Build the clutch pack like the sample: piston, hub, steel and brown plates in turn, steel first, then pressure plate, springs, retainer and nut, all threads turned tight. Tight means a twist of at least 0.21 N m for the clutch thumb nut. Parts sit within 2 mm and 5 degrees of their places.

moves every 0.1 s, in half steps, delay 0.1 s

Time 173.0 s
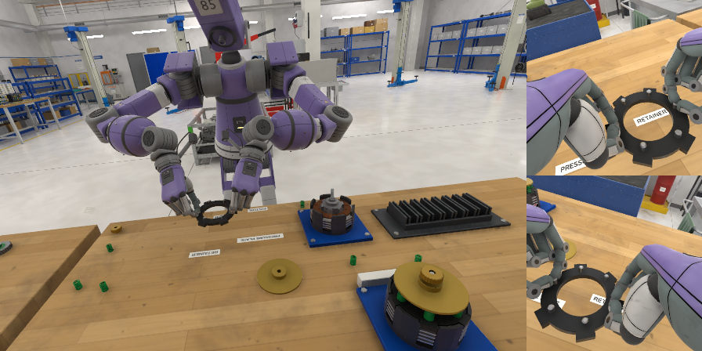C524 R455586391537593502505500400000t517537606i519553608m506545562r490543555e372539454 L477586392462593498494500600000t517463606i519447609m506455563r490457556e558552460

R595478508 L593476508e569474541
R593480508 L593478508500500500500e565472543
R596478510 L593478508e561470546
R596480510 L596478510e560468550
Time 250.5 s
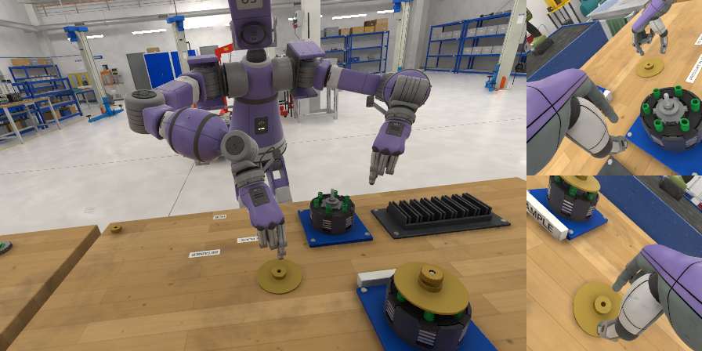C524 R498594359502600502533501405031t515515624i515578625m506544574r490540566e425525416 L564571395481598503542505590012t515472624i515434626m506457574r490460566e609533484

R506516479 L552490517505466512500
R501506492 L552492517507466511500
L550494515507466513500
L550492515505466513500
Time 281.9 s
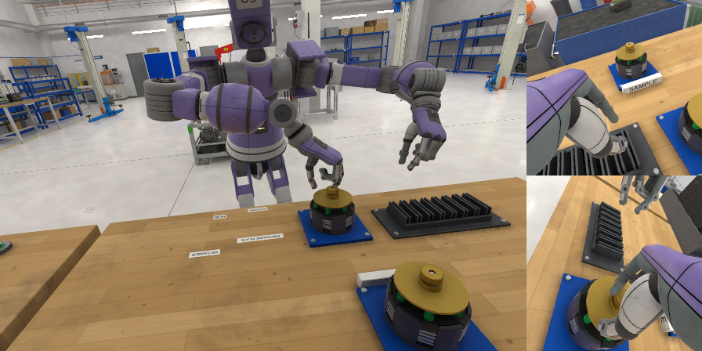C524 R535579401499600500596501473027t515518624i516576626m507544574r490540566e440518413 L585567401463593497493500600012t515472624i515434626m506457574r490460566e615529500

R511470489i499502500
R504462498i500497500
R502466500
R502482498
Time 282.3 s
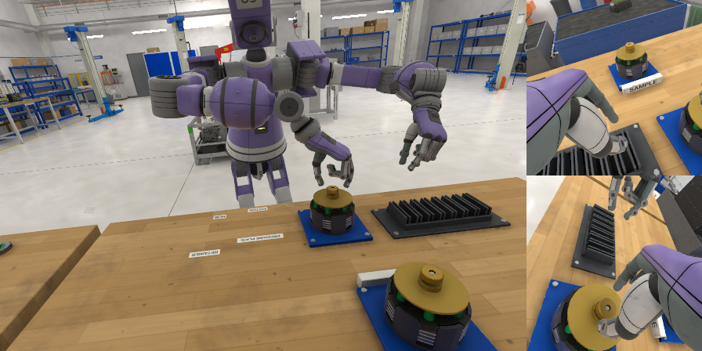C524 R538573398499600500596501473028t515518624i514578626m507544574r490540566e441515413 L585567401463593497493500600012t515472624i515434626m506457574r490460566e615529500

hold
R500498500
hold
hold
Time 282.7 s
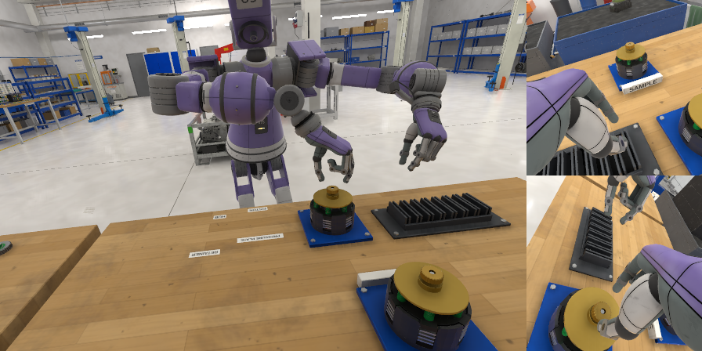C524 R538572398499600500596501473028t515518624i515577626m507544574r490540566e441514413 L585567401463593497493500600012t515472624i515434626m506457574r490460566e615529500

Rt500496501i501505501m499500506
Rt500487502i504515502m499503524
Rt500477501i507523500m498525544
Rt500476498i506521498m499557543
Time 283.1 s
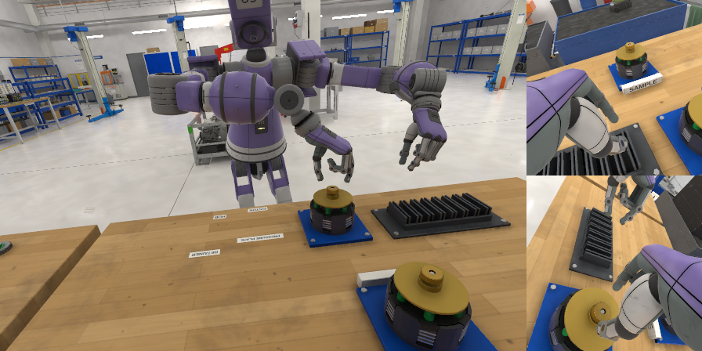C524 R538572398499600500596501473042t515509626i517588627m506544591r490540566e441514413 L585567401463593497493500600012t515472624i515434626m506457574r490460566e615529500

Rt500483497i505513497m500557525
Ri503506498m503534505
Rt500497499m502514499
hold
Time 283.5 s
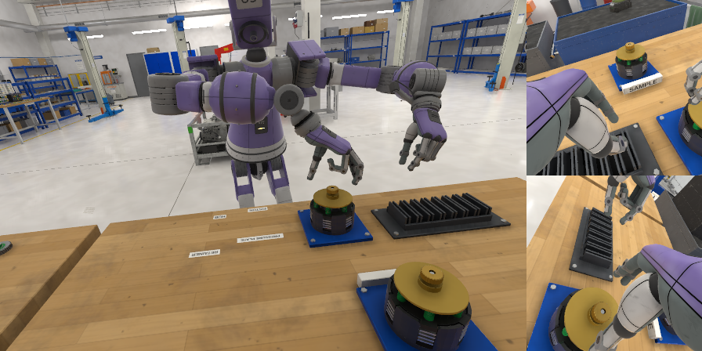C524 R538572398499600500596501473096t515488623i523604625m506602625r490540566e441514413 L585567401463593497493500600012t515472624i515434626m506457574r490460566e615529500

R500502500t500503501i500498500m500496500
R500508500t500508501i500492500m500488500
R500516500t500513501i500490500m500488500e500502500
R500520500t500513500m500488500e500504500
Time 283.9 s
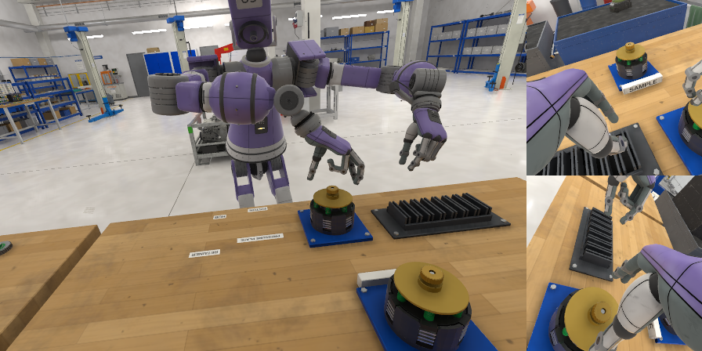C524 R538573398499600500596501473088t515494624i523596627m506596625r490540566e441515413 L585567401463593497493500600012t515472624i515434626m506457574r490460566e615529500

R500518498500500498500t500512500i500492499m500488500e500506500
R500518498t500512500i500490500m500488500
R500518498t500514500i500489500m500488500
R500518500t500512500i500488500m500489500
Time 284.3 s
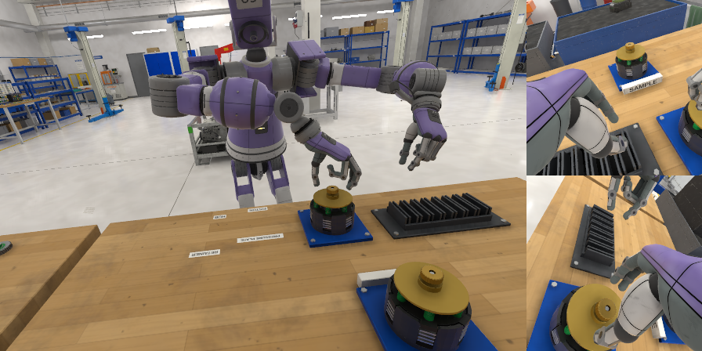C524 R538577398500600500596500473059t515510624i523585626m506582625r490540566e441517413 L585567401463593497493500600012t515472624i515434626m506457574r490460566e615529500

R500516500t500509500i500489500m500495500
R500510500t500502500i500495500m500496500
Rt500502500i500497500
Rt500502500i500498500m500497500
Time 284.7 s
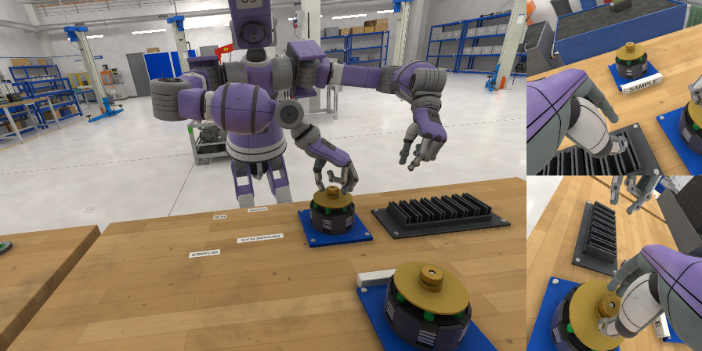C524 R538579398500600500596500473039t515519624i523574626m506573625r490540566e441518413 L585567401463593497493500600012t515472624i515434626m506457574r490460566e615529500

R500500502t501511498i500493499m500494499r500500497
Rt500504500i500495500m500495500r499500500
Rt500507500i500491500m500491500r500500501
Rt500503500i500499500m500499500r500500501
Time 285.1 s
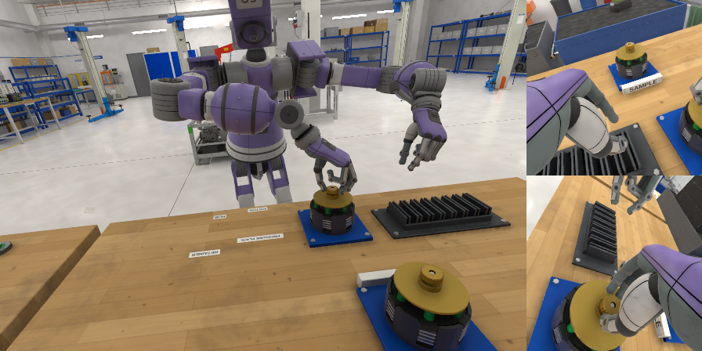C524 R538579398500600500596500473028t515524624i523568625m506568625r490540565e441518413 L585567401463593497493500600012t515472624i515434626m506457574r490460566e615529500

Rt501514496i500495498m500496497r500500498
Rt502524491i499492496m500492495r500500497
Rt503526491i499490497m499490496r500500497
Rt502527491i498488497m499488496r500500497
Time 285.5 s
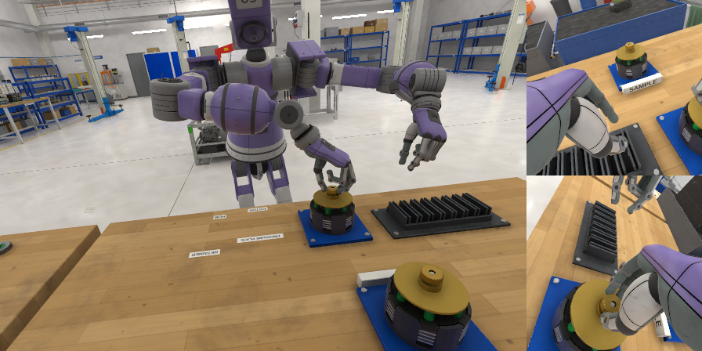C524 R537580398500600500596500473022t515528623i524565624m506565624r490540563e441518413 L585567401463593497493500600012t515472624i515434626m506457574r490460566e615529500

Rt502526491r500500497
Ri498488496r500500497
Rr500501497
Rr500501497
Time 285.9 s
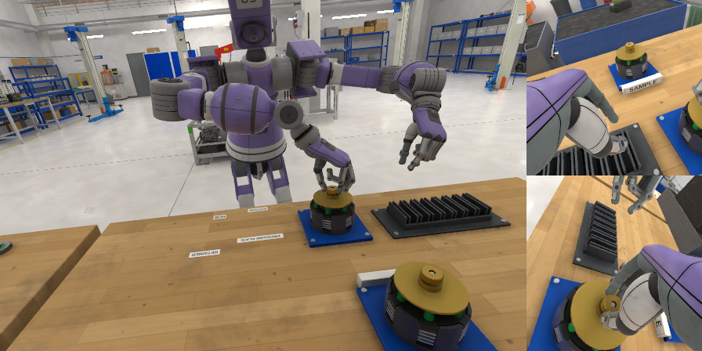C524 R537580398500600500596500473021t515528624i523564625m505564624r490540560e441518413 L585567401463593497493500600012t515472624i515434626m506457574r490460566e615529500

hold
R502500498500506500500
R502500498500526500500r500501498
R502500498500546500500
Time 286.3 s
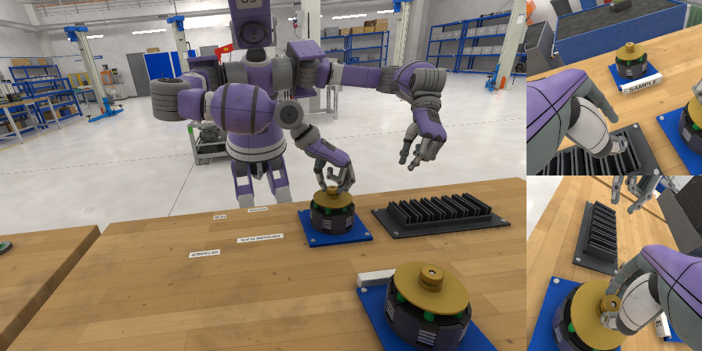C524 R538580398500600500595500470021t515527624i523563624m505564624r490541557e442518413 L585567401463593497493500600012t515472624i515434626m506457574r490460566e615529500

R502500498500558500500
R502500498498560500500
R502500498498560500500e526502499
R502500498500562498500
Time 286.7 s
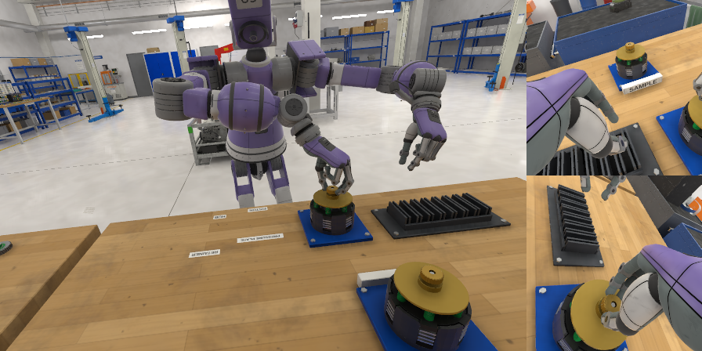C524 R538580398500600500577500436021t514527624i523563624m506564624r490542556e445518413 L585567401463593497493500600012t515472624i515434626m506457574r490460566e615529500

R502500498500560500500
R500500498500558500500
R500500500500560500500e549500505
R500500500500562500500
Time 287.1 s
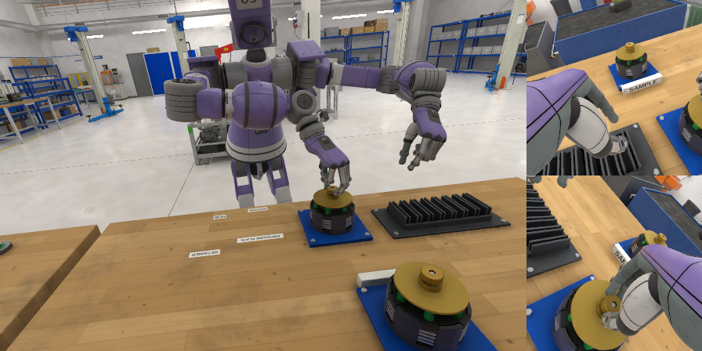C524 R538580398501600500543500410021t514528624i523563624m506564624r490542556e453519414 L585567401463593497493500600012t515472624i515434626m506457574r490460566e615529500

R500500500500560502500
R500500500500558502500t505527490m500489496r500501500
R500500500500558500500
R500500500500560500500e552506515
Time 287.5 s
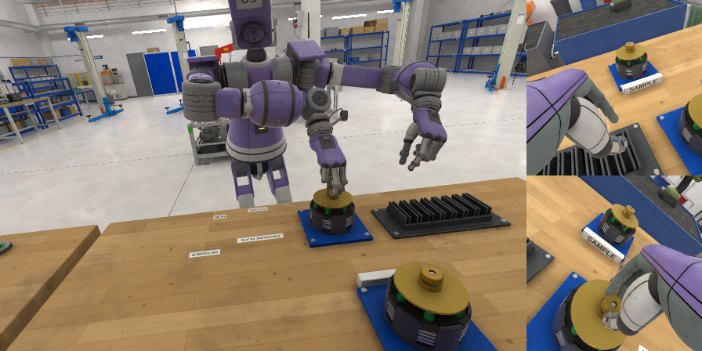C524 R538580398500600500503500400021t511528623i523563624m506565625r490543556e463521415 L585567401463593497493500600012t515472624i515434626m506457574r490460566e615529500

R498500500500560500500t510526491m500487495
R498498500500556502500
R498498500500534502500t514526491m499486494
R498500500500490500500
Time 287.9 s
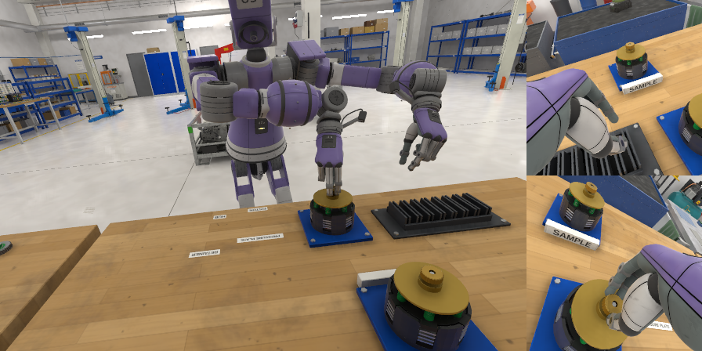C524 R538579398500600500465500406020t509529623i524562624m507567625r490543556e472523418 L585567401463593497493500600012t515472624i515434626m506457574r490460566e615529500

hold
Rt512526491
hold
hold
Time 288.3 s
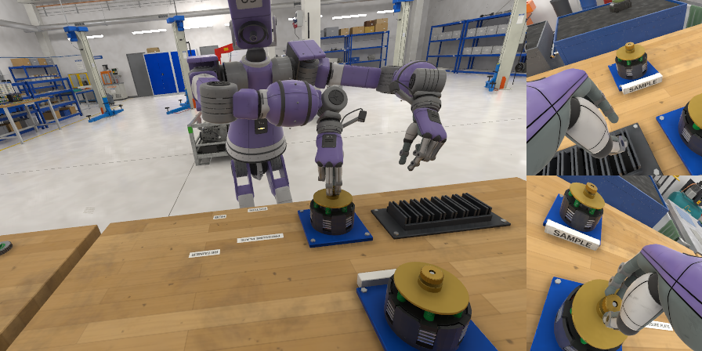C524 R538580398501600500472500404021t513529623i524563624m506566625r490543556e470523417 L585567401463593497493500600012t515472624i515434626m506457574r490460566e615529500

Rt507518494i498493498m500489496
Rt502505499i499498499m500497499
Rt499499500i500501500m500501500
Rt500499500i500501500m500501500
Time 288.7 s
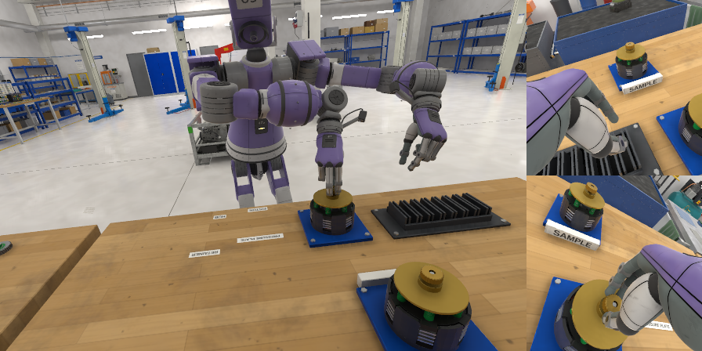C524 R538579398501600500472500404023t512527624i524564624m506567625r490543556e470523417 L585567401463593497493500600012t515472624i515434626m506457574r490460566e615529500

Rt500499500i500502500m500502500
Rt500499500i500502500m500503500
Rt501494500i500506500m500505500r500499502
Rt502494500i500506501m500503500r500499505
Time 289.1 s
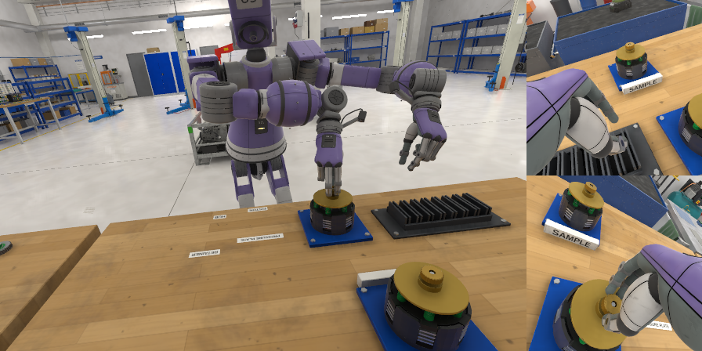C524 R538580398501600500472500404029t513525624i524567625m506571625r490543556e470523417 L585567401463593497493500600012t515472624i515434626m506457574r490460566e615529500

Rt502496500r500499505
Rr500499505
R500500500500492500500t501501500r500499505
R500500500500460500500r500499504
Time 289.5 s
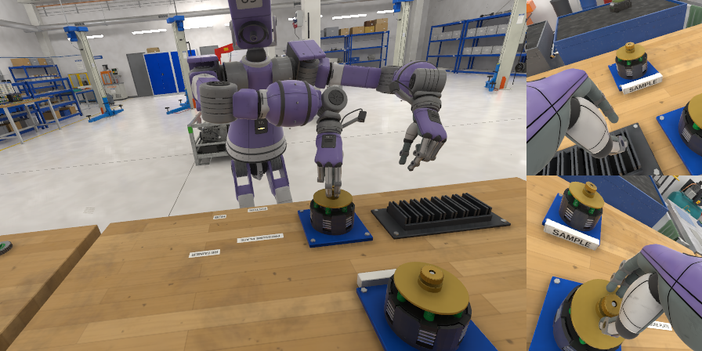C524 R538580398501600500474500403036t515521624i524572625m506572625r490541563e469522417 L585567401463593497493500600012t515472624i515434626m506457574r490460566e615529500

R500500500500428500500r500499503e438482480
R498500498498410500500
R500498500500406498500
R500498500500406498500e423488490
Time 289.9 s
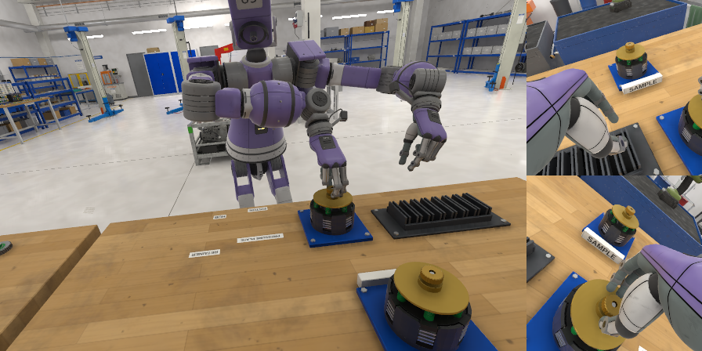C524 R538580398500600500529500404036t515521624i524572625m506572625r490540566e455520414 L585567401463593497493500600012t515472624i515434626m506457574r490460566e615529500

R500498500500406500500
R500500500500408500500
R500502500500416500500e456490499
R498498496500448498500
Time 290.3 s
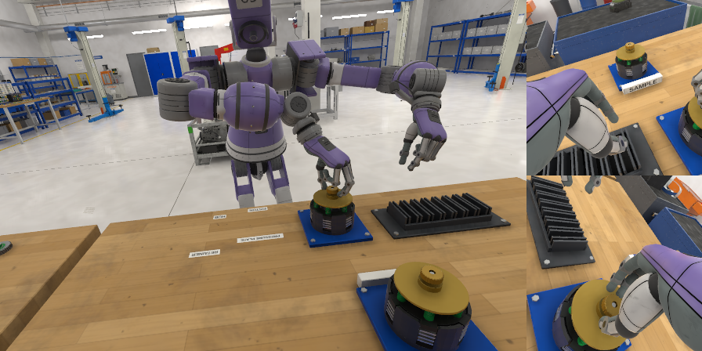C524 R538580398500600500581500441036t515521624i524572625m506572625r490540566e444518413 L585567401463593497493500600012t515472624i515434626m506457574r490460566e615529500

R498496496500478500500
hold
hold
hold
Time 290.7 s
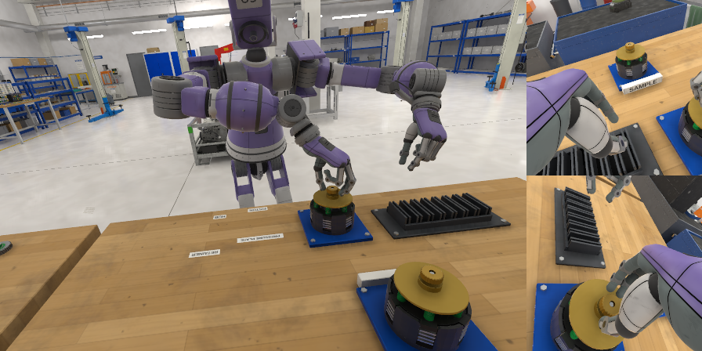C524 R537579397500600500586500449036t515521624i524572625m506572625r490540566e442517413 L585567401463593497493500600012t515472624i515434626m506457574r490460566e615529500

hold
R502500500502502500500t500501501i500497500m500497500
Rt500507501i500491500m500492500
Rt500511500i500489500m500489500
Rt500505499i499497499m500498499
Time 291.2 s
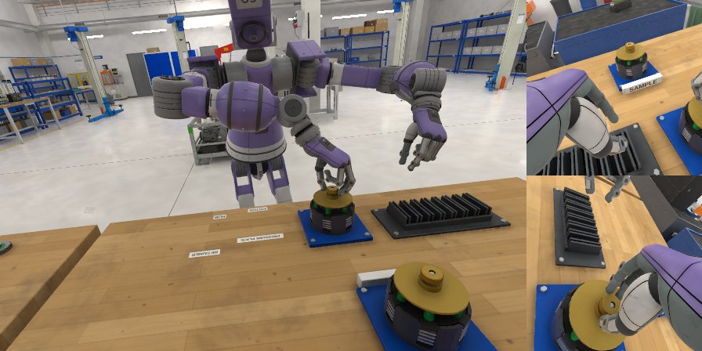C524 R538579398500600500585501448025t515525625i524564626m506565626r490540566e443517413 L585567401463593497493500600012t515472624i515434626m506457574r490460566e615529500

R500500500t501512496i499497498m500497498r500500498
Rt502523492i498491496m500492495r500500497
Rt503529490i498487496m500489495
Rt503527490r500500497
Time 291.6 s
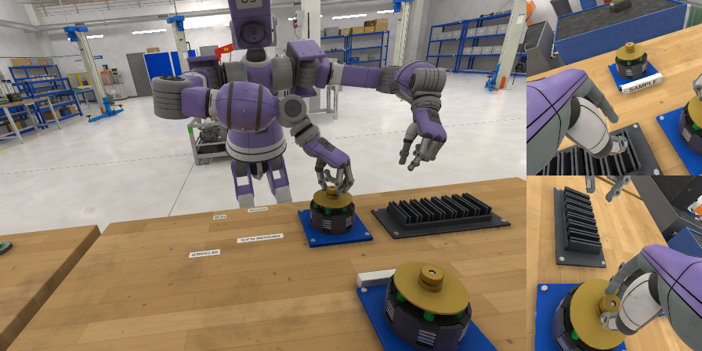C524 R537580398500600500585501448022t515528624i524564625m506564624r490540563e443517413 L585567401463593497493500600012t515472624i515434626m506457574r490460566e615529500

Rt503528490i498486496m500488496r500500497
hold
Rr500501497
hold
hold
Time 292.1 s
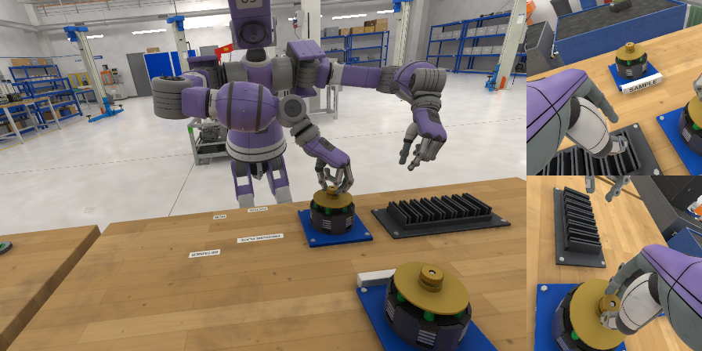C524 R537580398500600500585500448021t515527624i524564625m507564624r490541559e443517413 L585567401463593497493500600012t515472624i515434626m506457574r490460566e615529500

R502500500500514500500m499489495r500501498
R502500500500530500500
R502498500500540500500
R502498498498540500500i498488496r500501499
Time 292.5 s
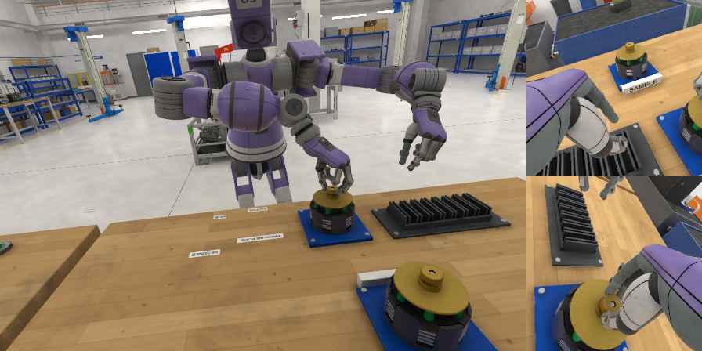C524 R538580398500600501578501437021t513527624i524563625m506564625r490542557e444518413 L585567401463593497493500600012t515472624i515434626m506457574r490460566e615529500

R500498498498540500500
R500498498500540500500t509529490m499487495r500501499e524498501
R500500496500542500500
R500498496500540500500t512528490m499486494
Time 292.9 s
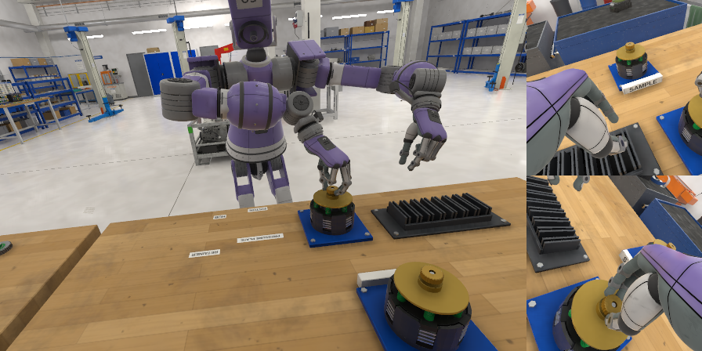C524 R538580398500600501558500418020t508528623i525562625m506565625r490543556e449518413 L585567401463593497493500600012t515472624i515434626m506457574r490460566e615528500

R500498498500530500500
R500498498500520500500t516528490
R500500500500494500500
Rt518528489
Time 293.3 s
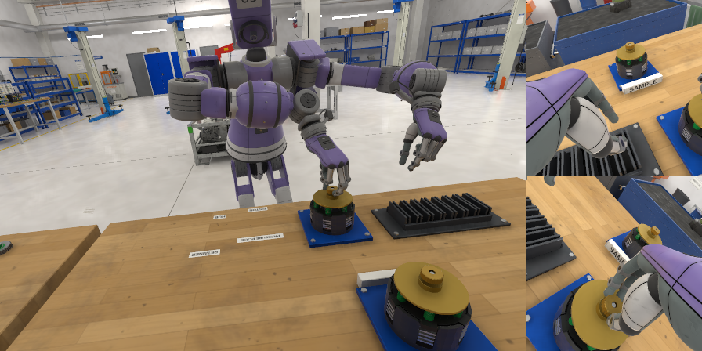C524 R538580398500600500543500410019t507528623i525562625m506564624r490543556e451519414 L585567401463593497493500600012t515472624i515434626m506457574r490460566e615528500

hold
Rt517529489i497488495
hold
R502500500500500500500
Rt518529489i497487496m499488495
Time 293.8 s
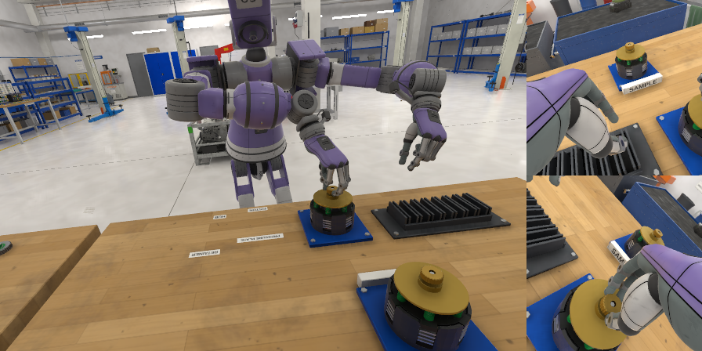C524 R537580398500600500548500412020t509528623i525563624m506564624r490543556e450519414 L585567401463593497493500600012t515472624i515434626m506457574r490460566e615528500

hold
hold
Rt517529489i496485495m500491497
hold
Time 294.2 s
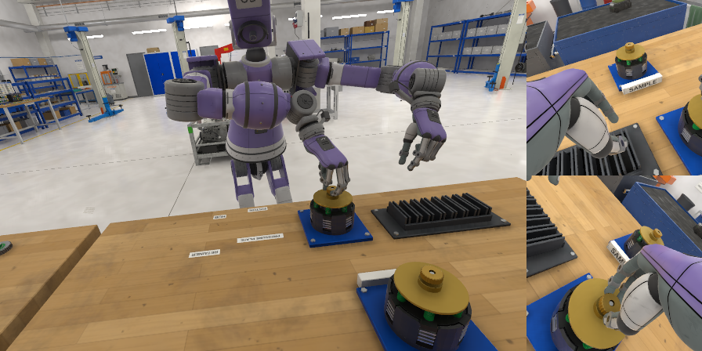C524 R537580397500600500548500413020t512528624i524564625m505561624r490543556e450519413 L585567401463593497493500600012t515472624i515434626m506457574r490460566e615528500

Rt511518495i498491497m501495498
Rt502503499i500498499m500499499
Rt500499500i501501500m500501500
Rt501499500i500502500m499502500
Rt502499500i500502500m500502500
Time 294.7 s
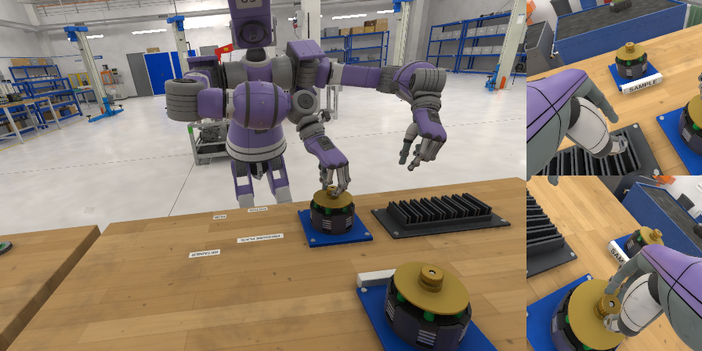C524 R537580397500600500548500412024t510525624i525565625m505563624r490543556e450519413 L585567401463593497493500600012t515472624i515434626m506457574r490460566e615528500

Rt502499500i500503500m500503500
Rt502494500i500507500m501508500r500499503
Rt503492500i500509500m501512500r500499505
Rt503494500i499507500m501509501r500499505
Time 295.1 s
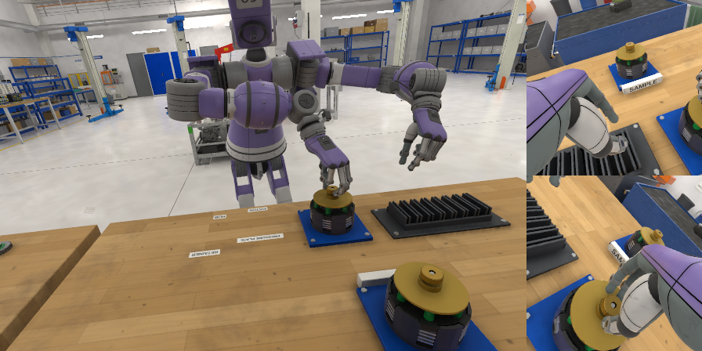C524 R538580398500600500548500412037t513520624i525572625m505571624r490542558e451519414 L585567401463593497493500600012t515472624i515434626m506457574r490460566e615528500

Rt502498500m501504501r500499505
R498492500r500499505
R498470500r500499504
R484450500502502496500t501499500i500502500m500502500r500499503
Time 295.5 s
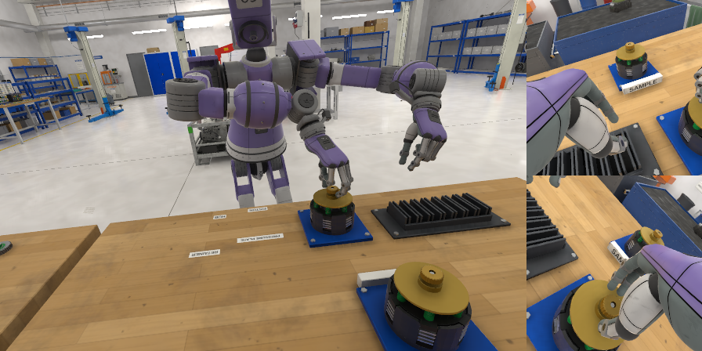C524 R537577398500600500548500412043t514518624i524575625m506576625r490541565e450518413 L585567401463593497493500600012t515472624i515434626m506457574r490460566e615528500

R453440497505506489500
R419448493508508485500e398480503
R396464489510510481500e371490512
R386480488512512477500e358504525
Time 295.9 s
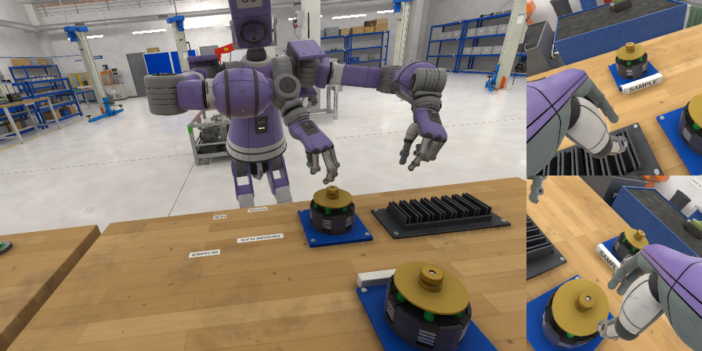C524 R524567397511599504544499410045t515517624i524577625m506578625r490540566e432514415 L585567401463593497493500600012t515472624i515434626m506457574r490460566e615528500

R386490490512512477500e359514539
R386488490512510479500e361510555
R390490492510510479500e376508563
R402492490508510481500
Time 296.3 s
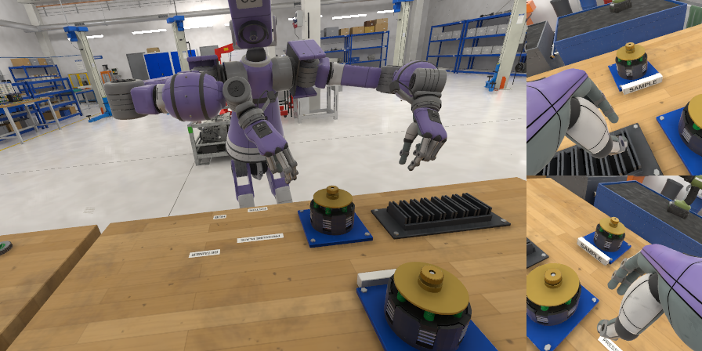C524 R502564395527596510536499407045t515517624i524577625m506578625r490540566e404516425 L585567401463593497493500600012t515472624i515434626m506457574r490460566e615528500

R423498492508508485500
R449494493505504489500
R474498497504502496500
hold
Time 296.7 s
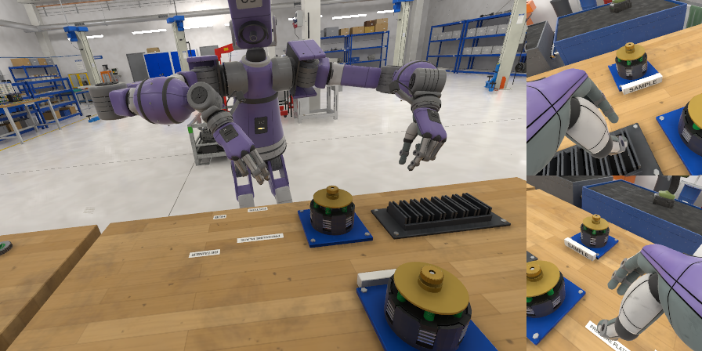C524 R490563395535593512533500405045t515517624i524577625m506578625r490540566e392517434 L585567401463593497493500600012t515472624i515434626m506457574r490460566e615529500

hold
hold
hold
hold
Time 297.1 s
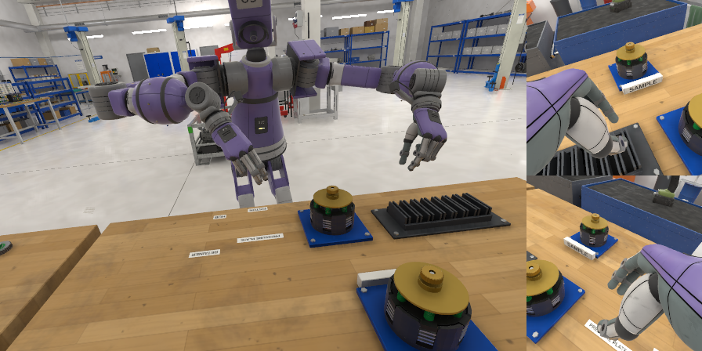C524 R490564395535593512533500405045t515517624i524577625m506578625r490540566e392517434 L585567401463593497493500600012t515472624i515434626m506457574r490460566e615529500

hold
hold
hold
hold
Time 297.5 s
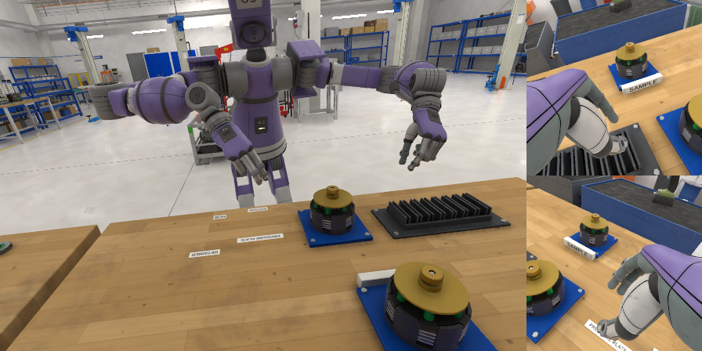C524 R490564395535593512532500405045t515517624i524577625m506578625r490540566e392517434 L585567401463593497493500600012t515472624i515434626m506457574r490460566e615529500

hold
hold
hold
hold
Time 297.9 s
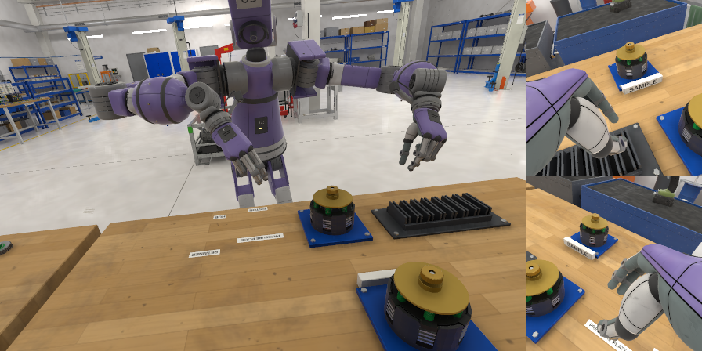C524 R490564395535593512532500405045t515517624i524577625m506578625r490540566e392517434 L585567401463593497493500600012t515472624i515434626m506457574r490460566e615529500

done
